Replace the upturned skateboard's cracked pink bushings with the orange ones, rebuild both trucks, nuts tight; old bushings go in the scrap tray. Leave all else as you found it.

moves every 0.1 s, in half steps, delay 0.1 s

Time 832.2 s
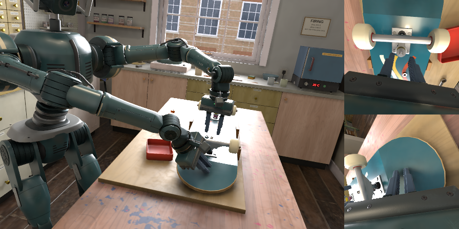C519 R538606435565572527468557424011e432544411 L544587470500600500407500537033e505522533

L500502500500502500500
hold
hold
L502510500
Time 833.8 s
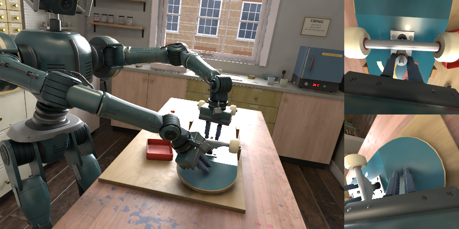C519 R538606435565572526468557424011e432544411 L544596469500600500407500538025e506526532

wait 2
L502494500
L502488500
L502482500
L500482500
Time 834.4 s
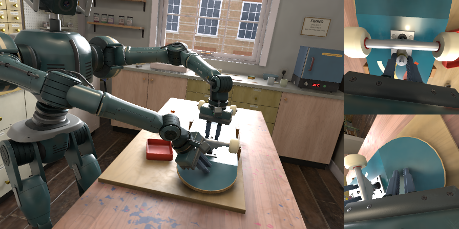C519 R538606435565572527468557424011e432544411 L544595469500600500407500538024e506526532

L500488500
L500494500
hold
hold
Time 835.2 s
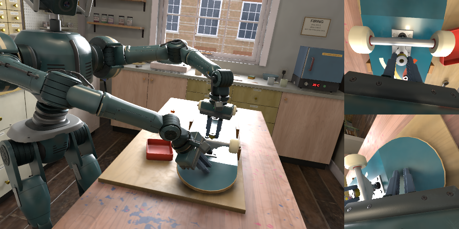C519 R538606435565572527468557424011e432544411 L544589469500600500407500538024e505522533

L496480548500530500500
L494502570500538500500
L496530570500542500500
L496554552500542502500
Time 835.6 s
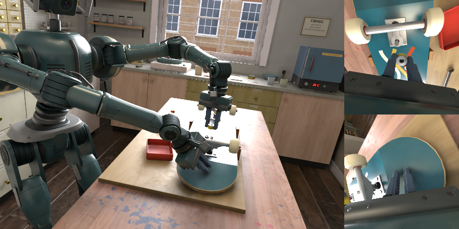C519 R538606435565572527468557424011e432544411 L543585479501600500417501555024e505520543

L499574526500542502500
L499580508500538500500
L500564500500526500500
L500540500500512500500
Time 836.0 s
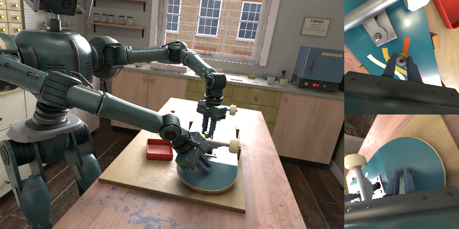C519 R538606435565572526468557424011e432544411 L542599486500600500437500578024e506526549

L502518500
hold
hold
L500504500500500500510
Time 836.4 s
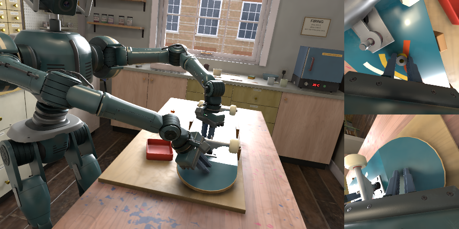C519 R538606435565572526468557424011e432544411 L542604486500600500441500581024e506529549

L500504500500500500509
hold
hold
L500490498
L502474498500502500500
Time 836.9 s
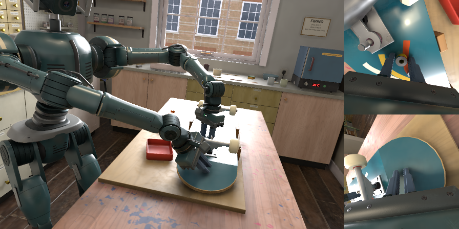C519 R538606435565572526468557424011e432544411 L542604486500600500441500581033e506529549

L501452494500516500500
L500430486500540500500
L500426464500560500500
L499438437500566500500e498474445
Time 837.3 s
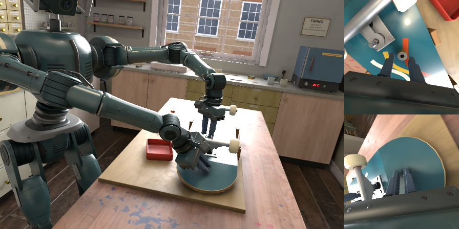C519 R538606435565572526468557424011e432544411 L542595485500600500453500588033e506525549

L498464417502566500500
L499486407500566500500
L498504419500558502500
L499512443500542500500
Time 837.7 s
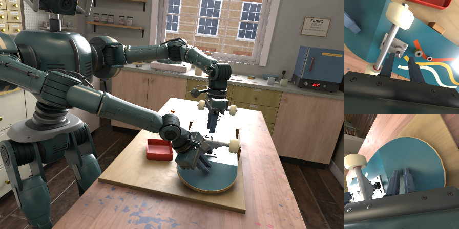C519 R538606435565572526468557424011e432544411 L542586469500600500500500600033e505523534

L500512468500526500500
hold
hold
hold
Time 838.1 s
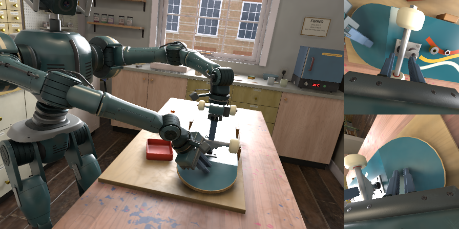C519 R538606435565572526468557424011e432544411 L542587461500600500521500598033e505525525

L502500500
L502502500
L502510498
L502520498
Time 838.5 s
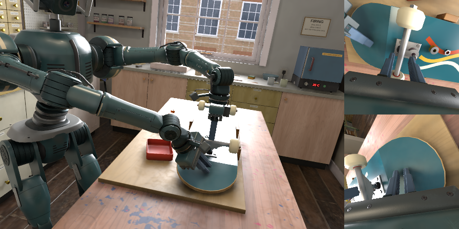C519 R538606435565572526468557424011e432544411 L542588461500600500521500598033e505525525

L500530500
L500536500
L500530500
L500520500
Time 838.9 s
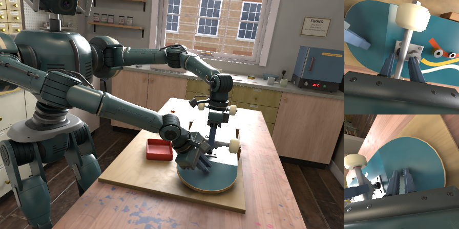C519 R538606435565572526468557424011e432544411 L542593461500600500521500598033e505528525

L500510500
L502504500
hold
L500500500500500500467
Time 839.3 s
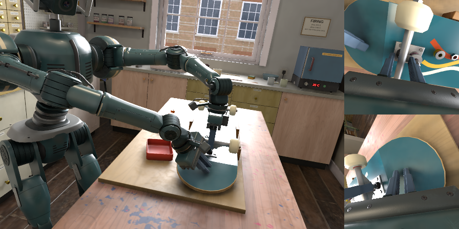C519 R538606435565572526468557424011e432544411 L542596461500600500521500598033e505529525

hold
hold
hold
L502500500
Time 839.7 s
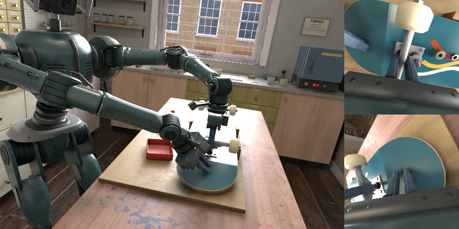C519 R538606435565572527468557424011e432544411 L542596461500600500521500598015e505529525

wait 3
L502492500
L502482500
L502472500
L502470500
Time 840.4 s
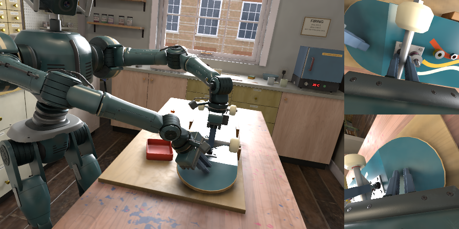C519 R538606435564572527468557424011e431544411 L542594461500600500521500598015e505529525

L502480500
L500486498500500498500
hold
hold
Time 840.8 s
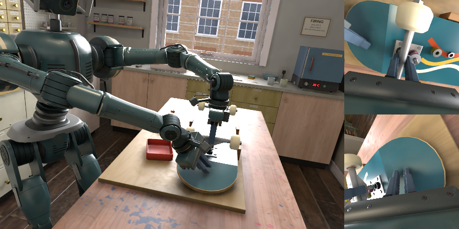C519 R538606435564572527468557424011e432544411 L542592461500600500521500598015e505527526

L500478498
L500464498
L500442498
L500434502
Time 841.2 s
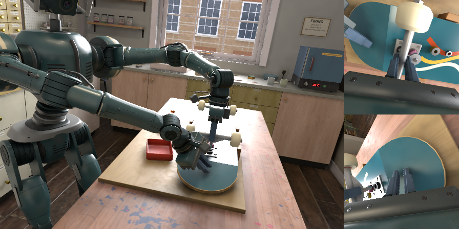C519 R538606435564572526468557424011e432544411 L542588461500600500521500598015e505526526

L502436516500500500500
L505460541500500502500
L512488568495500505500
L514506588493500511500
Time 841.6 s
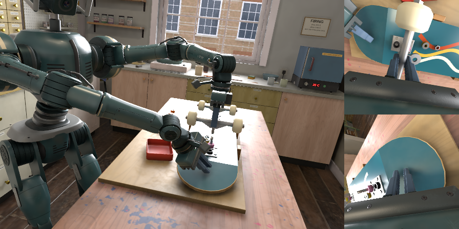C519 R538606435565571527468557424011e432544411 L543577466500600499521501598015e505521530

L514510598490500513500
L512508600488502513500e497508594
L512508600488502513500
L514508600488500513500
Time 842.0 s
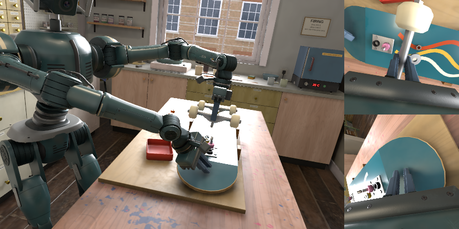C519 R538606435565571526468557424011e432544411 L545579487491599491521511597015e505523550

L514510598488500513500
L513514596489500511500
L510532582491500511500
L509552561491500511500
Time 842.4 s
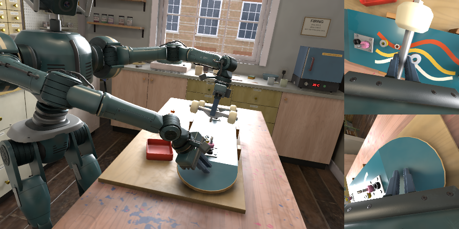C519 R538606435565571526468557424011e432544411 L548582508483597482520521596015e502527566

L504564533493500509500
L501562512493500507500
L500548502
L500530500
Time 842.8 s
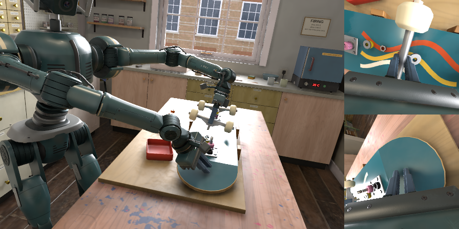C519 R538606435565572526468557424011e432544411 L549596514477594477519528594015e501533570

L500512498
hold
hold
L498506502502500502518
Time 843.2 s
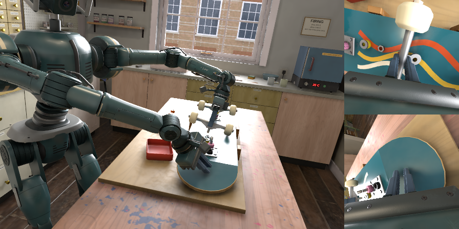C519 R538606435565571526468557424011e432544411 L549598514477594476519528594015e501535570

hold
L500504500
L500500500500500500500
L502492500
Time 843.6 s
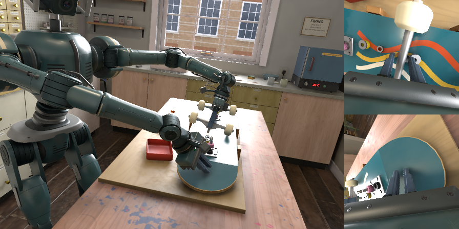C519 R538606435565571526468557424011e432544411 L549598514477594477518528594033e501535570

L505478505
L511460509500504500500
L517442512502510498500
L512444499502518496500
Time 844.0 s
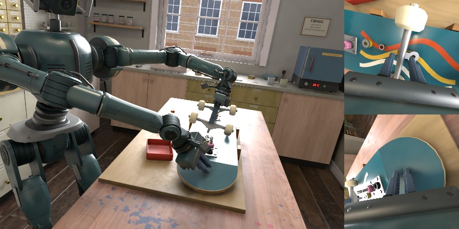C519 R538606435565571526468557424011e432544411 L550592516476594477520528594033e501534570

L503460476505526493500e510476471
L494482449507538491500e514480453
L487494426508550487500e517484440
L482502413508556485500e516488433
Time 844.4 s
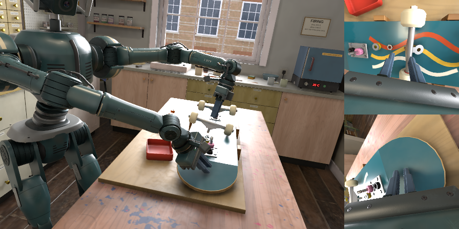C519 R538606435565571526468557424011e432544411 L550585509478597486543522588033e503529564

L483502407506556483500e512486431
L483504405504556482500
L485502408502558482500
L485502408500558484500
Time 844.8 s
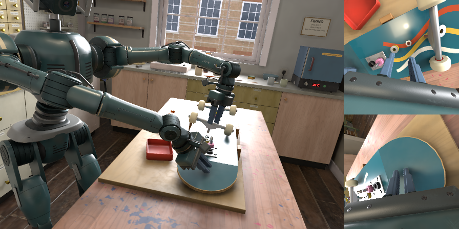C519 R538606435565571526468557424011e432544411 L547585489487599499577511563033e506526550

L485504410498554484500
L487506424498546486500
L492510447497534490500
L497512471497520496500
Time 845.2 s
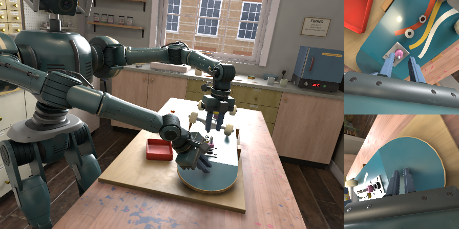C519 R538606435565571526468557424011e432544411 L544586472499600501595501530033e506526537

L499508488498508498500
L500502498
hold
hold
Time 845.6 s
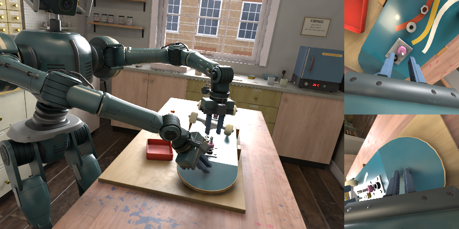C519 R538606435565571526468557424011e432544411 L544587469501600500597499524033e506527534

hold
L502516498
L502532498
L500548500
L500552500
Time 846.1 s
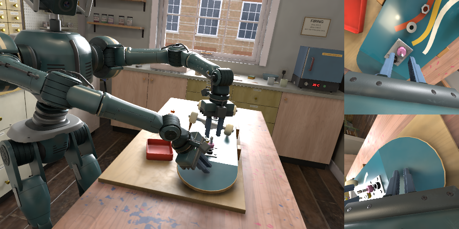C519 R538606435565571526468557424011e432544411 L544591469500600500597500524033e506528534

L500544500
L502530500
hold
L500504500
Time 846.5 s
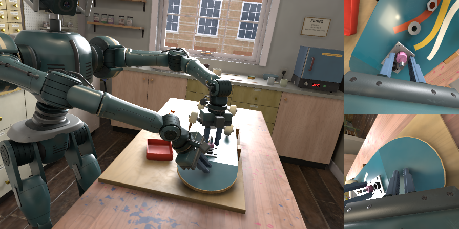C519 R538606435565571526468557424011e432544411 L544599469500600500597500524033e507532533

hold
L500500500500500500467
hold
hold
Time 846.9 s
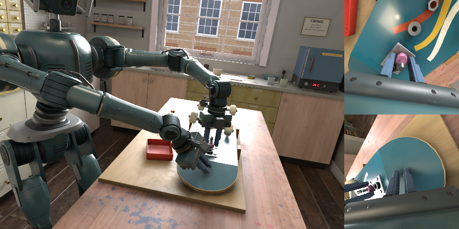C519 R538606435565571526468557424011e432544411 L544600469500600500597500524027e507532533

hold
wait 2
L500494500
L500488500
L502480498
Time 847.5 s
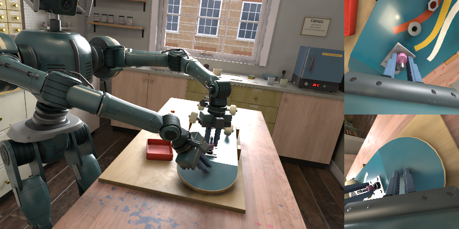C519 R538606435565571526468557424011e432544411 L544600469500600500597500524024e507532533

L502478498
hold
L500492500
hold
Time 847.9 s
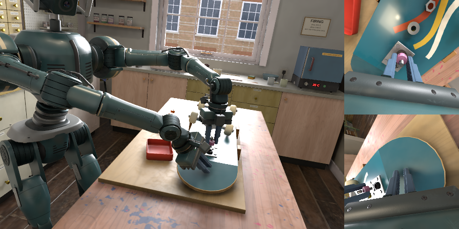C519 R538606435565572526468557424011e432544411 L544597469500600500597500524024e507531533

hold
L502484500
L502470500
L500460500
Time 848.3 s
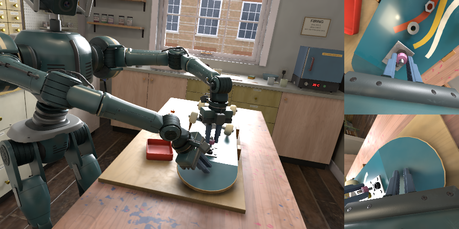C519 R538606435565572526468557424011e432544411 L544596469500600500597500524024e507531534

L500456500
L498444500
L488440501
L461452503e496466520
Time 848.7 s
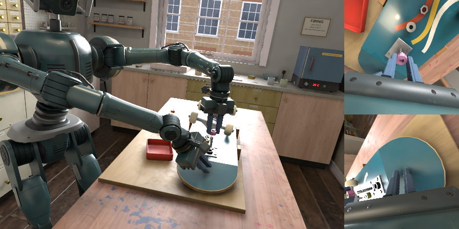C519 R538606435565572526468557424011e432544411 L544585469501600500597499524024e506527534

R498504502 L435472506
R492492499 L412488508
R482474496e490462481 L396498508e501494524
R473446487498504504500 L390502509e498492534
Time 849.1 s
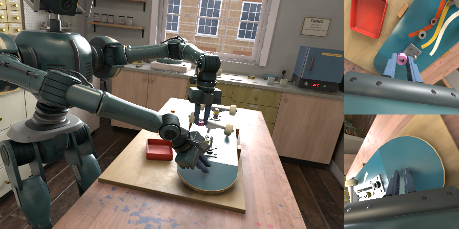C519 R537605434564572526468557424011e431543410 L529579470501600500597499524024e505521541

R460430479497508510514 L390502509e497488528
R447426468496512516500 L392508509e496488516
R437432458496514518500 L398520508
R428444447496514520500 L423548507
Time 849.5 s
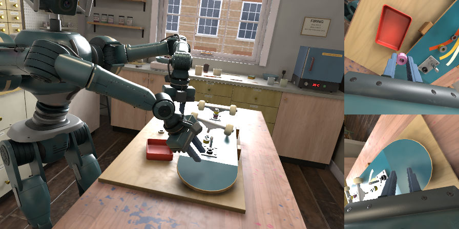C519 R528590429560577521459552425025e427525404 L506581472501600500597499524024e505519546

R421458438496514520500 L449576504
R419472432496516520500 L474598501
R418480428498516520500 L492604501
R418482428497514522500 L498600502
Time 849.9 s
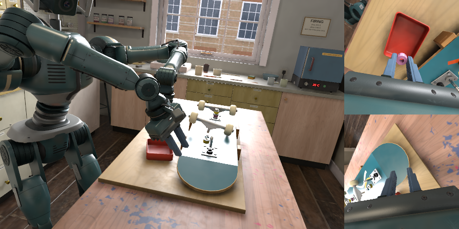C519 R511582416552585511444543429025e416510397 L496597472500600500597500524024e506524545

R418480428497514522500e442480463 L500588500e504536484
R418480430498516520500e438492458 L500564500e502524486
R416480430498516520500 L502540500
R416480430500516520500e440498467 L500518500
